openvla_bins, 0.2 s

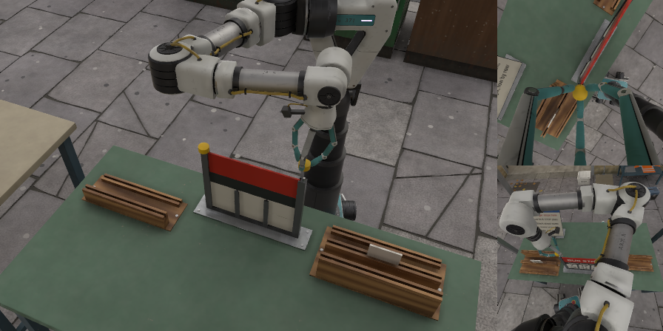R 145 -8 1229, -13 69 71, 38 -63 68, 27, tips 0 -19 199, 16 10 200, -19 11 199. Base. Camera 1223, 0 -68 -73

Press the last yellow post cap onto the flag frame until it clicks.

129 137 137 128 128 128 17 128 128 128 128 128 128 128 128 128 128 128 128
